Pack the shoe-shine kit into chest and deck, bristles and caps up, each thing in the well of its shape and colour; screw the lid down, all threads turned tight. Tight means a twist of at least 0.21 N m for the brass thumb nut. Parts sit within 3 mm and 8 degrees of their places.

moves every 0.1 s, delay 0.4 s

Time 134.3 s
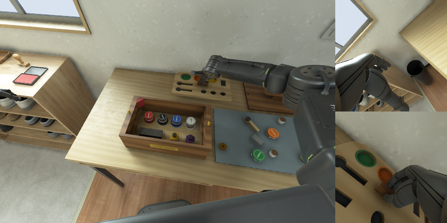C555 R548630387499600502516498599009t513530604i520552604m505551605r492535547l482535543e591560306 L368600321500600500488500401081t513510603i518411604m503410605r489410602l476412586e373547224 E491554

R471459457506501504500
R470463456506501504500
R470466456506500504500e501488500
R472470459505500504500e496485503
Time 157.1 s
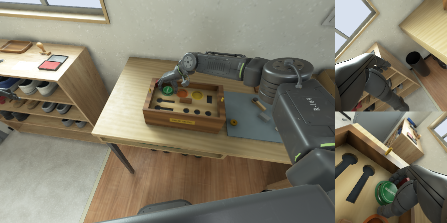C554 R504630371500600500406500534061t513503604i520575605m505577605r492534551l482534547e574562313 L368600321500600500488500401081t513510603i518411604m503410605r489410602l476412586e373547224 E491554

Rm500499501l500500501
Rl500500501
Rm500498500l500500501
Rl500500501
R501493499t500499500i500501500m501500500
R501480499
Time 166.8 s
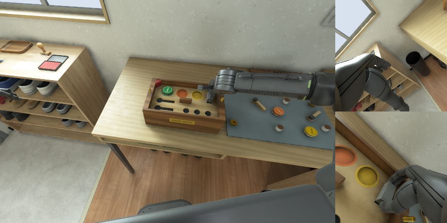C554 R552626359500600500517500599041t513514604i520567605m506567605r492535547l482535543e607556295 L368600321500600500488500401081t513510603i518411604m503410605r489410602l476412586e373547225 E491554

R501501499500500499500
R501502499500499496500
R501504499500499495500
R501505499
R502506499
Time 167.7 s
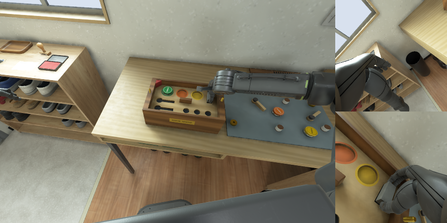C554 R552627359504600500516499599041t512514604i520567605m505567605r491536547l482535543e606557296 L368600321500600500488500401081t513510603i518411604m503410605r489410602l476412586e373547225 E491554

hold
hold
hold
Rt502518497i499491499
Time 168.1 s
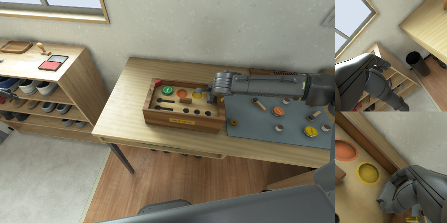C554 R552629359505600500516499599041t512514604i520567605m505567605r491536547l482535543e606557296 L368600321500600500488500401081t513510603i518411604m503410605r489410602l476412586e373547225 E491554

hold
hold
Rt501509499i500495500m500495499
Rt499500500i501500500m500499500
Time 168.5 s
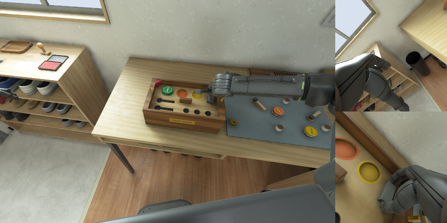C554 R552630359505600500516499599041t513514604i520567605m505567605r491536547l482535543e606557296 L368600321500600500488500401081t513510603i518411604m503410605r489410602l476412586e373547225 E491554

Rt500499500i500501500m500501500
Rt500499500i500502500m500502500
Rt500498500i500502500m500502500
Rt500497500i500503500m500503500
Rt500492500i500507500m500506500r500498502l500500502
Rt500491500m500504500r501498503l500499503
Rt501492500i500504500m500502500r500498505l500498505
Rt501495500i499500500
Rt501500500r500500505l501499504
Rt500505500m500498500
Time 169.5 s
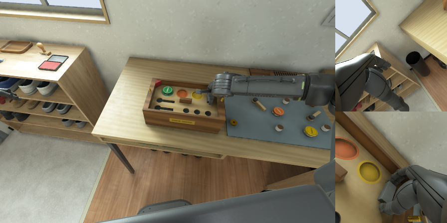C554 R552630359505600500516499599050t512510605i520572606m505572606r491536547l482535543e606557296 L368600321500600500488500401081t513510603i518411604m503410605r489410602l476412586e373547225 E491554

Rt500513500i500496500m500494499r500500501l501500500
Rt500520499i500492500m500491499r500500498l501500498
Ri500491500
R501500500t500493500i500502500m500504501r500500502l500500501
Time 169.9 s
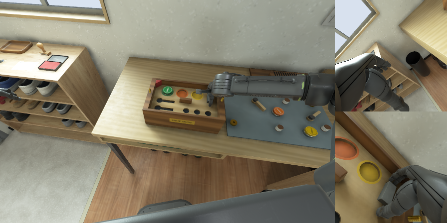C554 R552630359505600500516499599060t513502605i520575606m505574605r491534553l482533548e606557296 L368600321500600500488500401081t513510603i518411604m503410605r489410602l476412586e373547225 E491554

Rt500488500m500505501r500500502
Rt500487499i500505499m500506500
Rt500490499i500502500m500503500r500500501l500500501
Rt500497500m500501500
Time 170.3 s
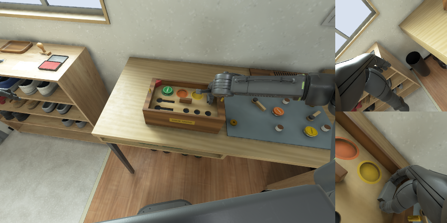C554 R552630359505600500516499599043t513514605i520570606m505569605r492534553l483533548e606557296 L368600321500600500488500401081t513510603i518411604m503410605r489410602l476412586e373547225 E491554

Rt500502500i500499500m500499500
Ri500499500
Rt500503500
hold
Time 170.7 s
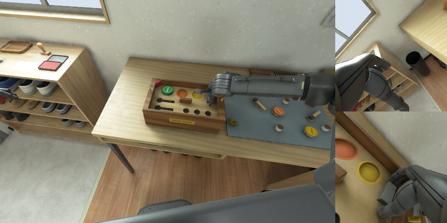C554 R552630359505600500516499599061t513501604i520574605m505575605r492534555l482533550e606557296 L368600321500600500488500401081t513510603i518411604m503410605r489410602l476412586e373547225 E491554

Rt500501500
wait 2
R501486499i500501500
R503472499
R513457500499505500500
R527452501499511500500t500504500i500498500m500497500
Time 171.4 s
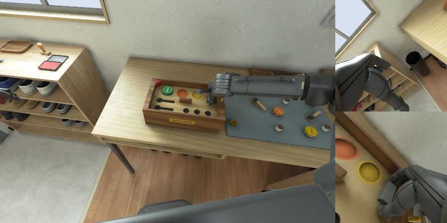C554 R552630359505600500516499599056t513505604i520573605m505574605r492534555l482533550e606557296 L368600321500600500488500401081t513510603i518411604m503410605r489410602l476412586e373547225 E491554

R542458502499517501500t500509500i500492500m500492500
R553471504499521501500t500513500i500489500m500488500e518487482
R560491504498524502500t500512500i500489500m500488500
R564508505498525502500t499500500i500498500m500498500
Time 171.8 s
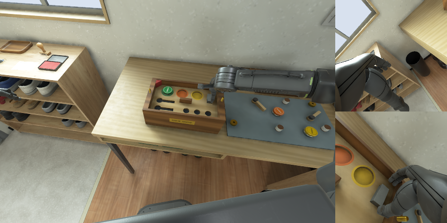C554 R555620359504600500520500598056t513505604i520574605m505573605r492534555l482533550e609553294 L368600321500600500488500401081t513510603i518411604m503410605r489410602l476412586e373547225 E491554

R565522505498526502500t500505499i500497499m500497499r500500499l500500499
R566530504499527502500t500499500i500497500m500497500r500500501l500501500
R566534504499527502500t500503500i500495500m500495500r500500501
R566535504500527501500t500503500i500496500r500500501l500500501e502510496
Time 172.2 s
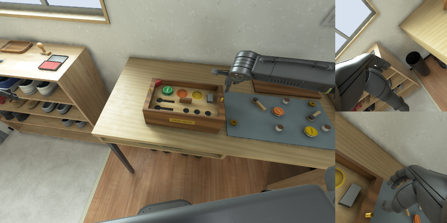C554 R572614360502600497542502591032t513517604i520563606m505561606r492534555l482533550e614550288 L368600321500600500488500401081t513510603i518411604m503410605r489410602l476412586e373547225 E491554

R566535504500527501500t500505499m500498499r500500499e499509500
R566535504500526501500t501512498i500495499m500495498r500500498l500500498e496510504
R564536504500526502500t500499500i500501500m500499500r500500499l501500500e494511505
R561534504501525502500t500503500i500497500m500498500l501500499
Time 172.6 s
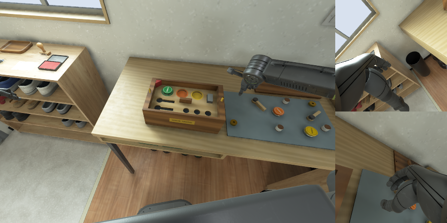C554 R592624362498600495566505575028t513518604i520559605m505558605r492534556l482533550e616554285 L368599321500600500488500401081t513510603i518411604m503410605r489410602l476412586e373547225 E491554

R551531503501521501500t499495501i500501500m500503501r500500501l500500501
R540526501501516500500
R525517500501510500500
R513509500
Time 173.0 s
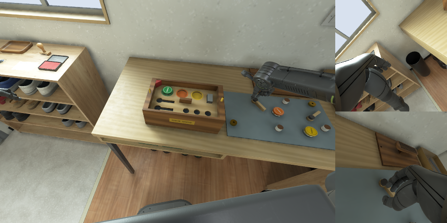C554 R611635363494600496584507554021t513523604i520557605m505556605r492534555l482533550e615557286 L368600321500600500488500401081t513510603i518411604m503410605r489410602l476412586e373547225 E491554

hold
hold
hold
hold
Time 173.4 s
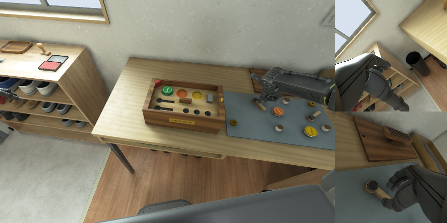C554 R621642364493600497591508542024t512521604i520557605m505558605r492534555l482533550e613560288 L368600321500600500488500401081t513510603i518411604m503410605r489410602l476412586e373547225 E491554

hold
hold
R499500499
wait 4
R500504499
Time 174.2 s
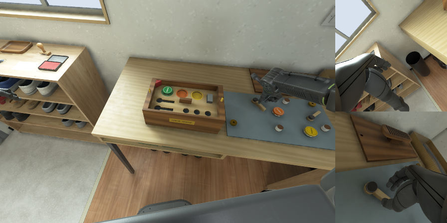C554 R621642364493600497591507541024t512521604i520557605m505558605r492534555l482533550e612561288 L368600321500600500488500401081t513510603i518411604m503410605r489410602l476412586e373547225 E491554

R500510499t500502500i500499500m500498500
R500516499t500504500i500497500m500496500
R500518498
R500514499t500501500i500501500m501500500
Rt500505499i500499500m500498499r500500499l501500499
Rt500500501m500499500r500501500l501500500
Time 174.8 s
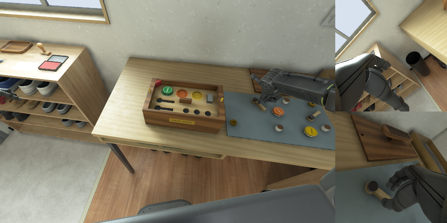C554 R621643364493600497591507541024t512521604i520557605m505558605r492534555l482533550e612561289 L368600321500600500488500401081t513510603i518411604m503410605r489410602l476412586e373547225 E491554

Rt500501500i500500501r500501500
Rt501505499i500498500m500497500r500500499l500500499
Rt500504500i500497500m500496500r500499500l500500501
Ri500495500m500496500
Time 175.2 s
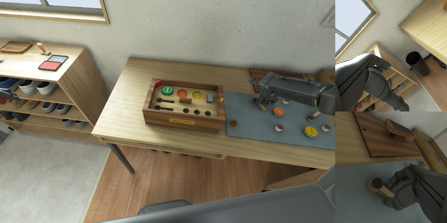C554 R621648364493600497591507541018t513525604i520556605m506555605r492534555l482533550e610564290 L368600321500600500488500401081t513510603i518411604m503410605r489410602l476412586e373547225 E491554

Rt500497501i500496500m500501500r500500501l500500501
Ri500495500
Rt500504499i500499500m500498500
Rt501510498i499498499m500495499r500500498l500500498
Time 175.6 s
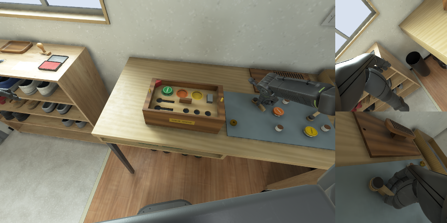C554 R621648364493600497591507541011t513528604i520552605m505551605r492533555l482533550e610564290 L368600321500600500488500401081t513510603i518411604m503410605r489410602l476412586e373547225 E491554

Rt501514496i499496498m500493498
Rr500500497l501500498
Ri499493497m499493497l501500498
Ri499493498r500500498
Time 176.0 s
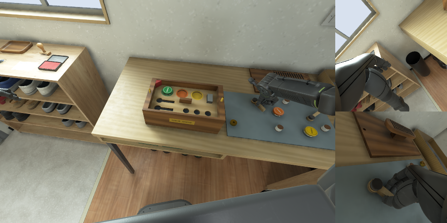C554 R621648364493600497591507541012t513527605i520550606m505551605r492534556l482533550e610564290 L368600321500600500488500401081t513510603i518411604m503410605r489410602l476412586e373547225 E491554

Rr500500498l500500498
Ri499494498r500500498l500500498
hold
Rr500500498l500500498
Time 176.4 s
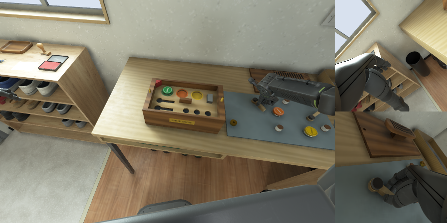C554 R621648364493600497591507541009t513529604i520550605m505550605r492534553l483533548e610564290 L368600321500600500488500401081t513510603i518411604m503410605r489410602l476412586e373547225 E491554

hold
R500498498500499500500
R496489498r500501498l500501498
R490478497500497500500
R476467495500494500500
R462462493500491500500
R450459491500488500500t500512496r499501499l500501500e509480494
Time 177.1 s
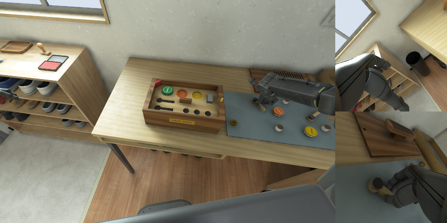C554 R621648364493600497591507542009t513529604i520550605m505550605r492533549l482533545e611564290 L368600321500600500488500401081t513510603i518411604m503410605r489410602l476412586e373547225 E491554

R443459490500487500500
R439460490499486500500
R438460489499485500500
R438460489499485500500
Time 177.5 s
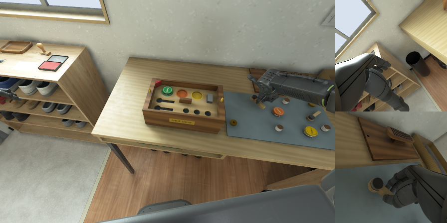C554 R614639363494600497588507547009t513529604i520550605m505550605r492534548l482534543e614559286 L368600321500600500488500401081t513510603i518411604m503410605r489410602l476412586e373547225 E491554

R438460489499485501500e495484508
R437462489500485501500e490477513 Le501498502
R436465489500485501500e485470518 Le500498503
R434469489499484500500e478465523
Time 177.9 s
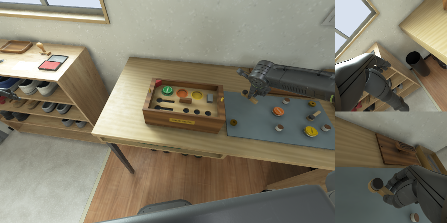C554 R598628361495600496581506558009t512529604i520550605m505550605r491535547l482535543e615554286 L368599321500600500488500401081t513510603i518411604m503410605r489410602l476412586e373547225 E491554

R433474488499484500500e475465524
R431483488499483500500e467466528
R430491487499483500500e464475529
R429499487499483500500e460483530
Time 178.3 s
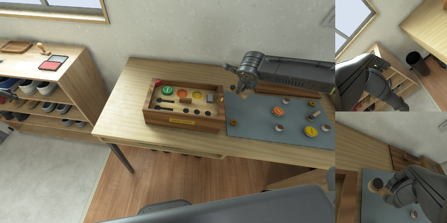C554 R578616358495600496571506570009t512529604i520550605m505550605r491535547l482535543e613549289 L368600321500600500488500401081t513510603i518411604m503410605r489410602l476412586e373547225 E491554

R429505487500483500500e460494529
R429509487500483501500e454494529
R429512487500483501500e449493528
R429512488500483501500e446494526
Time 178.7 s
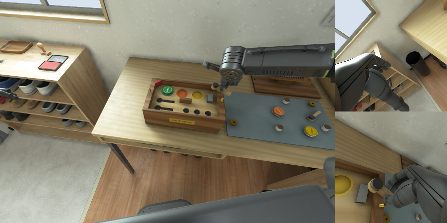C554 R555610354497600494556507583009t512529604i520550605m505550605r491535547l482535543e602538299 L368600321500600500488500401081t513510603i518411604m503410605r489410602l476412586e373547225 E491554

R430512488500483501500e447500523
R430512488500483501500e448505520
R432513488500483501500e449509517
R440517488500485501500e452513514
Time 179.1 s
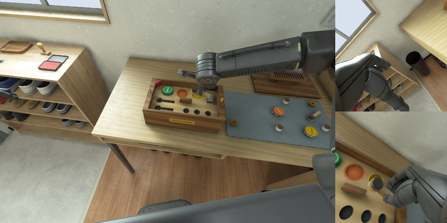C554 R535612351498600494542507590009t512529604i520550605m505550605r491535547l482535543e591536306 L368600321500600500488500401081t513510603i518411604m503410605r489410602l476412586e373547225 E491554

R451521490500488501500
R467525493500492501500
R481527496
R492520498
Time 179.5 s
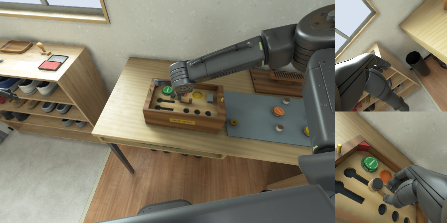C554 R511617348499600493523507597009t512529604i520550605m505550605r491535547l482535543e571537314 L368600321500600500488500401081t513510603i518411604m503410605r489410602l476412586e373547225 E491554

R498512499
hold
hold
hold
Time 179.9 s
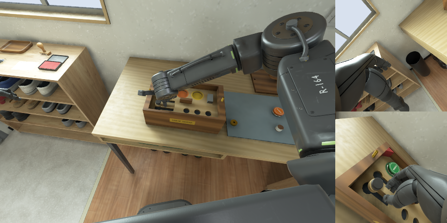C554 R500625346499600493515507599009t512529604i520550605m505550605r491535547l482535543e564543316 L368600321500600500488500401081t513510603i518411604m503410605r489410602l476412586e374547225 E491554

hold
hold
hold
R502499499
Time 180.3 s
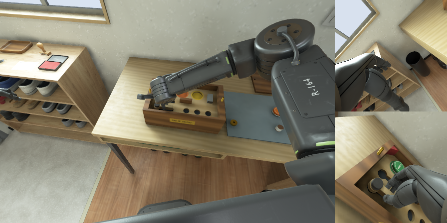C554 R500627346499600493514507599009t512529604i520550605m505550605r491535547l482535543e563544316 L368600321500600500488500401081t513510603i518411604m503410605r489410602l476412586e373547225 E491554

R503499499
hold
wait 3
R501500499501500499500
R500502499501502498500
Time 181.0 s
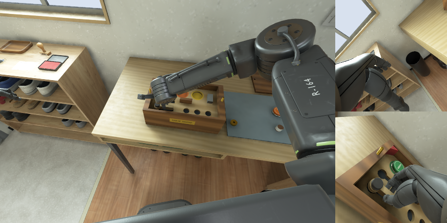C554 R500627346499600493514507599009t512529604i520550605m505550605r491535547l482535543e564544316 L368600321500600500488500401081t513510603i518411604m503410605r489410602l476412586e373547225 E491554

R500504499502503498500
R500506500
R501506500
R502507499
R502505499
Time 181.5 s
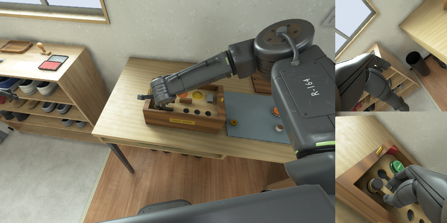C554 R500627346500600494516506599009t512529604i520550605m505550605r491535547l482535543e562544316 L368600321500600500488500401081t513510603i518411604m503410605r489410602l476412586e373547225 E491554

hold
R501501499
hold
hold
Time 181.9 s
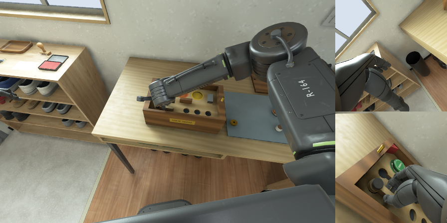C554 R500629346501600495517505598009t512529604i520550605m505550605r491535547l482535543e562546316 L368600321500600500488500401081t513510603i518411604m503410605r489410602l476412586e373547225 E491554

Rt501509498i500496499m500495498r500501500
Rt500503499i500499499m500498499
Rt500499500i500501500m500501500r500499500
Rt500499500i500501500m500502500r500499500
Rt500498500i500502500m500502500
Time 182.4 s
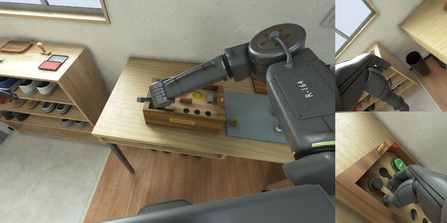C554 R500630346501600495517505598009t512529604i520550605m505550605r491535547l482535543e561546316 L368600321500600500488500401081t513510603i518411604m503410605r489410602l476412586e373547225 E491554

Rt500498500i500503500m500502500
Rt500497500i500504500m500503500
Ri500502500m500503500r500500502l500499502
Ri500501500r500499503l500498503
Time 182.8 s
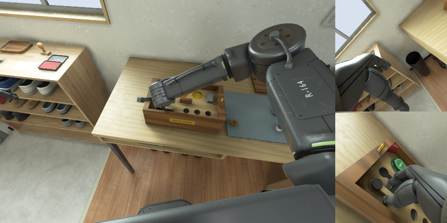C554 R500630346501600495517505598013t512526605i520551605m505552605r491535547l482535543e561546316 L368600321500600500488500401081t513510603i518411604m503410605r489410602l476412586e373547225 E491554

Ri500501500r500499506l500498505
hold
hold
R501486499r500500502l501500501e502489499
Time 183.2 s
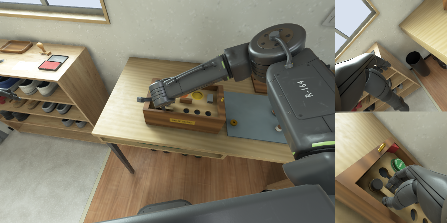C554 R500630346501600495517505598018t512524605i520554605m505555605r492534549l482534545e561546316 L368600321500600500488500401081t513510603i518411604m503410605r489410602l476412586e373547225 E491554

R502473498r500500502l501500501e506480498
R509464496500498500500l501500501e515474496
R520463492500496500500t501497500i500502501m500503500l500500501e526474494
R536470485500493500500t501491500i500508501m500508500l500500501e541478490
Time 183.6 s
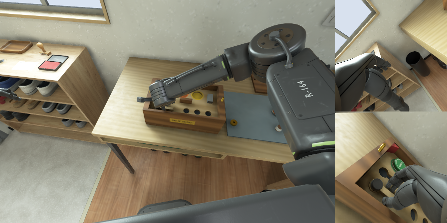C554 R500629346501600495517505598019t512524605i520555605m505555605r492533553l482533548e561546316 L368600321500600500488500401081t513510603i518411604m503410605r489410602l476412586e373547225 E491554

R551478479501490500500t500486500i500513500m500514500e556480484
R562485475501488500500t500483500i500517500m500516500e567485477
R567489472500487500500e572489470
R569490471500487500500i500507500e581499460
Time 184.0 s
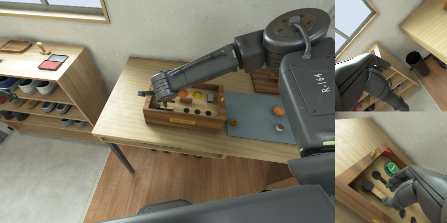C554 R503619345501600495515505599022t512522605i520557605m505556605r492533555l482533549e565540315 L368600321500600500488500401081t513510603i518411604m503410605r489410602l476412586e374547224 E491554

R569491470500486500500e584510450
R569491470500486500500e587524437
R569491470500486500500e585534423
R570491470501487500500e579539409
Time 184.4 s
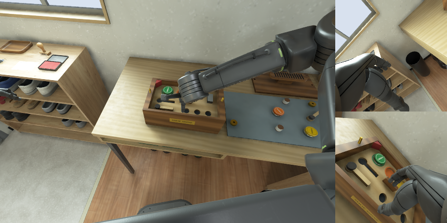C554 R523614337501600496501504600056t512505605i520574606m505573605r492534555l482533550e590534306 L368600321500600500488500401081t513510603i518411604m503410605r489410602l476412586e373547225 E491554

R570491470501487500500
R570490471501487500500
R569490471501486500500
R568490471501486501500
